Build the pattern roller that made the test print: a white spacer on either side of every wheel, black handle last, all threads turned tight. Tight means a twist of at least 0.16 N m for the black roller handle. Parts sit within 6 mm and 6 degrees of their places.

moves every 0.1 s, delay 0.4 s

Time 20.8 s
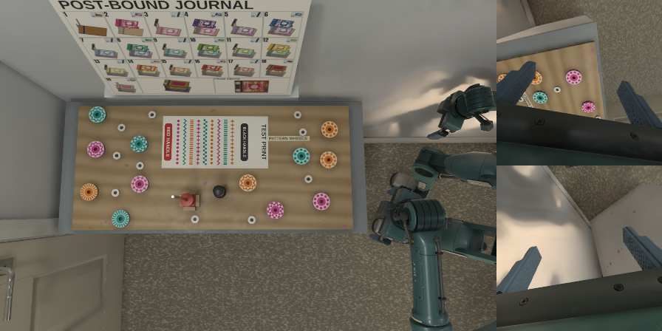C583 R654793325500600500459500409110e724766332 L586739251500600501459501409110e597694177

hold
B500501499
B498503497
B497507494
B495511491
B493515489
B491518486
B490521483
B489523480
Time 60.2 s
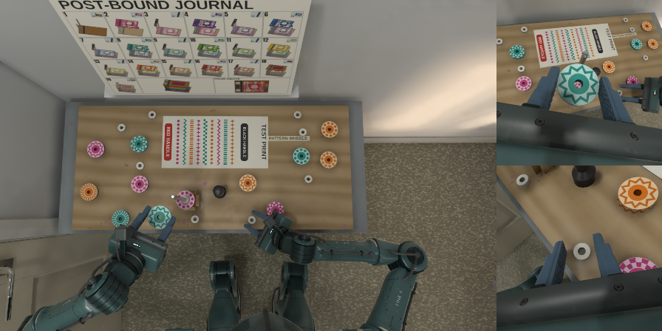C583 R502790245437569535548500588037e611764220 L452718252528569567592500461052e383721184

R499505500 L504499510
R499509499 L508499518
R499511500 L511500522
R500509500500500500463 L510501520
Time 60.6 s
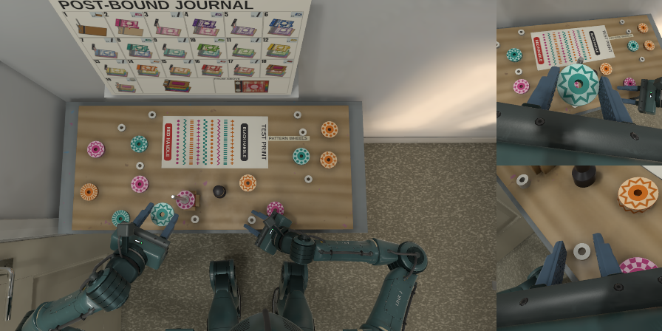C583 R502790245437569535548500588037e611764220 L453718253529569567592499460052e383722184

R499505500 L506502515
R499501501 L503503509
L501505504
L501507501
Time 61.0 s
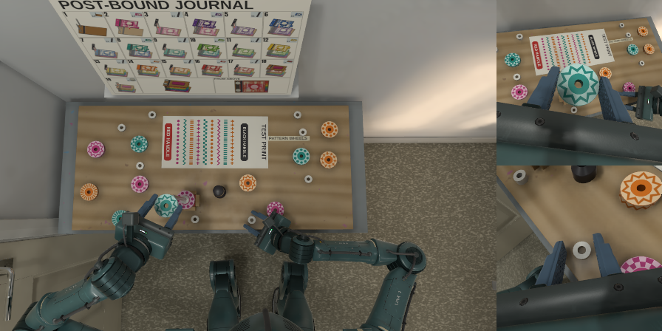C583 R501793245437569535548500588033e611766219 L456718261529569566592499460052e386720191

R499501500 L500509500
R499500500 L500512500
R500493500 L500520500
R500481500 L500529500
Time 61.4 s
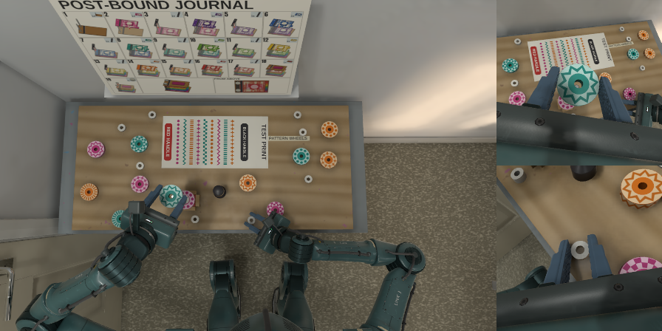C583 R501793245437569535548499588023e611766219 L457720263529569567592499460052e387721192

R499462501 L499542500
R496447501e492475517 L499554500
R491439502e484470522 L499560500
R485436503e477466525 L500559499
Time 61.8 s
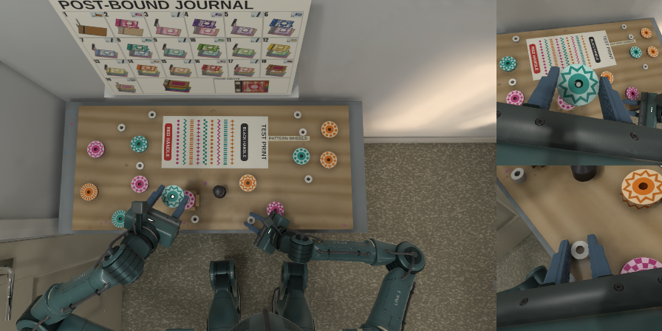C583 R501791245437569535548499588023e611764220 L457726263529569567592499461052e385724190

R479437506e469463525 L500551499
R472439507 L500540499
R465444508500501500500 L500525500
R460448509 L500512500500500500515
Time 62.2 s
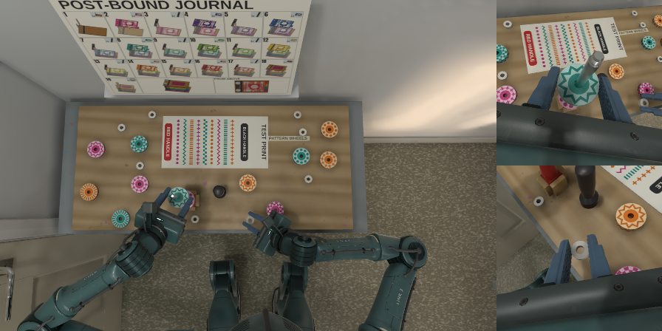C583 R498766246437569535548499588022e604752229 L457752264529569567592500461052e382731183

R456450510500502500500
R455452511 L500499500
R455455512 L499498498
R458460512501501501500 L498498496
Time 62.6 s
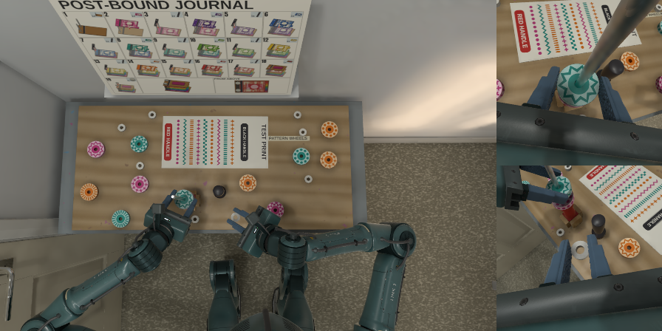C583 R486745249438570535548499587022e586735238 L457764263529569567592500461052e382734182

R468473511 L495498490
R479485510 L491497483
R491494507 L482495475500499500500
R497498503 L470492472500497500500
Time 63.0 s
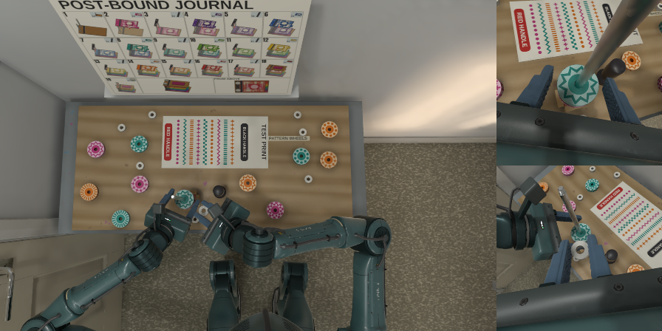C583 R465724254439571536550499587022e565720238 L457764263529569567592500461067e382734181

L455488485500493500500
L444486501499489500500
L437488513499487500500e500500473
L434492516500486500500e501502481
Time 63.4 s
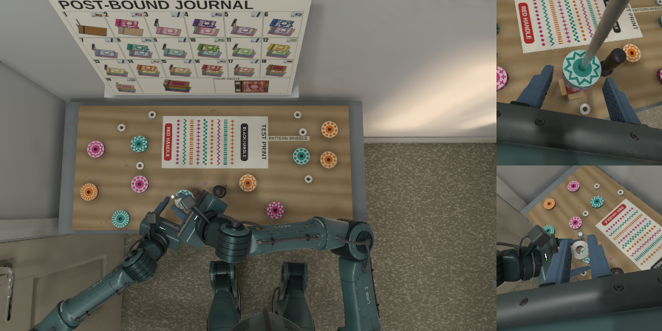C583 R459720256439570537550498586022e560717237 L451762255528569567592500462067e379732166

L434501517500485500500e501501486
L435511517500484501500e500500490
L438522516500485501500
L440530514500485500500
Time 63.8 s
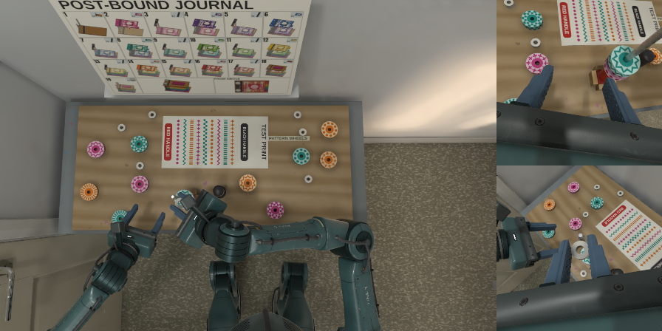C583 R459720256439570537551498586022e560717237 L423757256515569571598499479067e379731152

L442535514500485500500
L446538514500486501500
L457543514500489501500
L469546513500492500500
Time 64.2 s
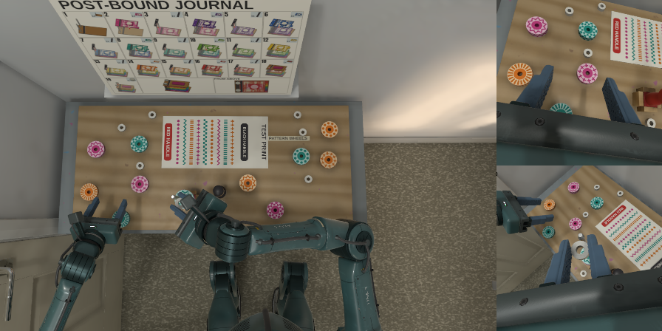C583 R459720256439570537551498586022e560717237 L400763261501569572600500499067e379731149

L484538511
L495526507
L501513504
hold
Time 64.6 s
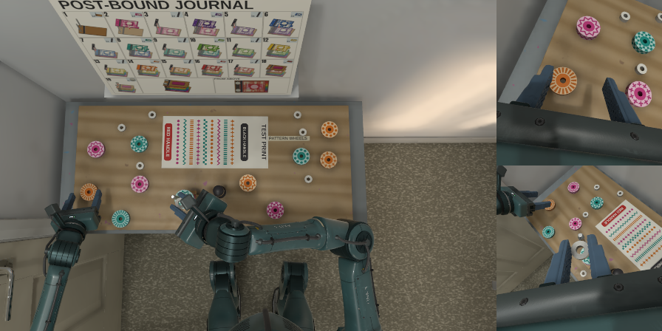C583 R459720256439570537551498586022e560717237 L377782267487569571598500518067e379731154

hold
hold
L500500500
R499500501 L500501500
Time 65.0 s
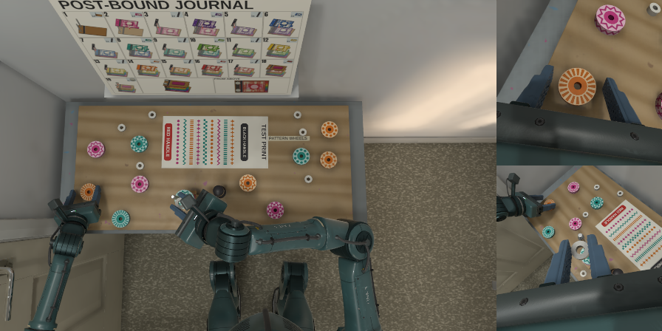C583 R459720256439570537551498586022e560717237 L376789269487569571598500518067e379732158

R493500505 L500505500
R487500509 L500509499
R486501509 L500511499
R490503507 L500509500500500500460
R495505504 L500505502500500500460
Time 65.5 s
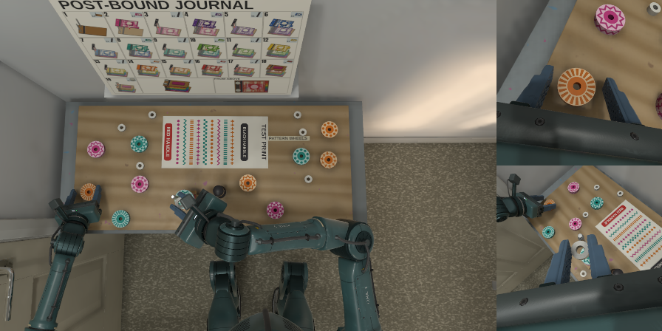C583 R458720257439570537550498586022e559717237 L376790269487569571598500518067e379732158

R498507501 L500501502500500500460
R500510500 L501500502500500500460
R500513500 L500500501500500500490
R500519500 L500500501500500500490
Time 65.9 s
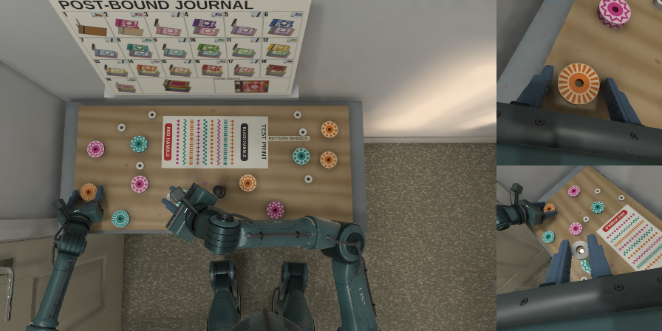C583 R453721260439570537550498586022e555717236 L376793269487569571598500518054e379733159

R500526500 L500499500500500500490
R500539500 L500492500
R500550500 L501482499
R500556500 L507467498500501500500
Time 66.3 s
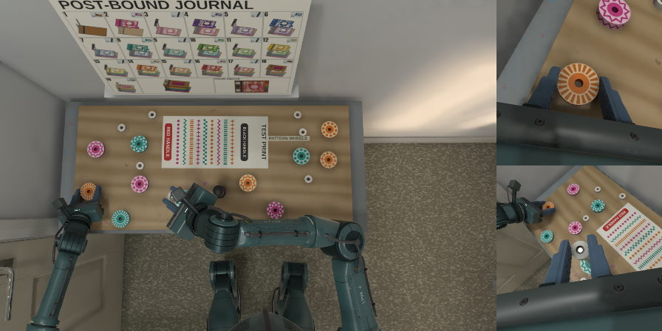C583 R453727260439570537550498586022e556721237 L376793270487569571598500518051e379733159

R500555499 L516456496500504500500
R501547499 L529453491500507500500
R501537500 L541456488500510500500e500499487
R500523500 L547458486500511500500e500501490
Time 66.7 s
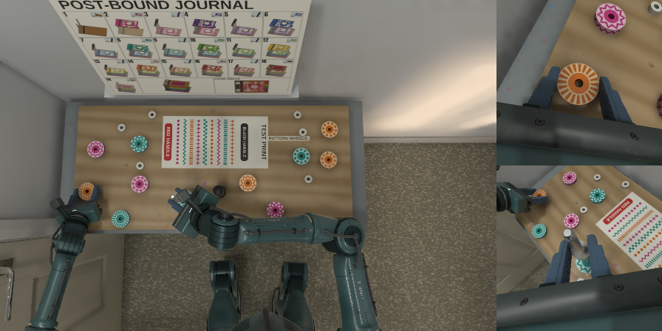C583 R453746260439570537550499586022e559732238 L377786269487569571598500518051e379732157

R500512500500500500515 L549460486500511500500e500502495
R500503500 L550460485500511500500
R501499500 L550460485500512500500
R502498499 L549460486500512500500
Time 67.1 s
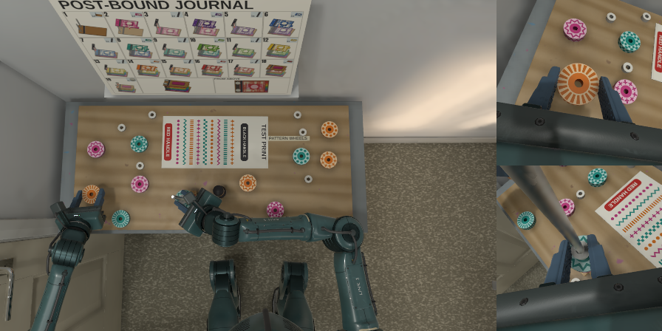C583 R453762259438570537550499587022e561741238 L395765264497569572600500504051e379731152

R504498497 L550459486500512499500
R509498494 L550460486500512499500
R517498491500501500500 L550460485500512500500
R534498487500503500500 L550460485500512500500
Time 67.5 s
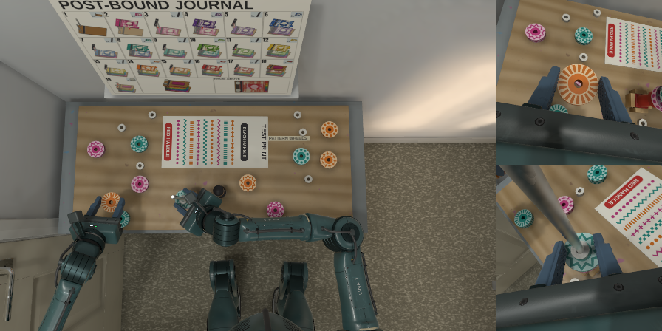C583 R454762259438570537550499587037e562742238 L414750259508569572599500489051e379731154

R549500487500507500500 L548460486500511500500e505488538
R560505497500513500500 L545463490500510500500
R565511510499519500500 L539468495500508500500
R567516518499523500500 L527478503499505499500
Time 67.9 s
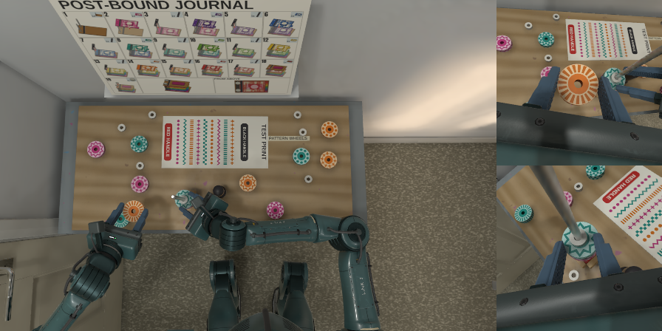C583 R465761255439569539553499585037e569742239 L438730252522569569595500470051e379730166

R567516520500525499500 L515487509
R567516519500525499500 L506494508500501500500
R568516519500525500500e540511481
R568517519500524500500
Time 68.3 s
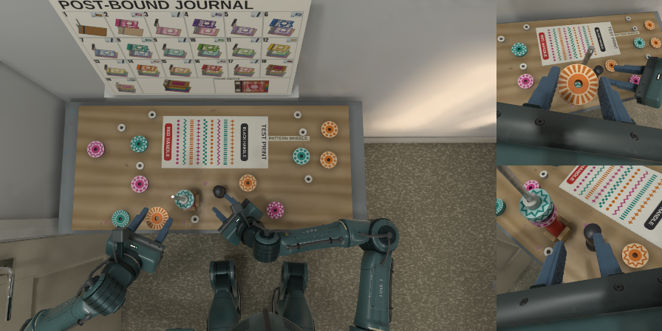C583 R492766260452569554574500567037e590745236 L452718251529569566592499461051e382723182

R568516519499524499500
R568516519499525499500
R565517518500524500500
R552526517500519500500
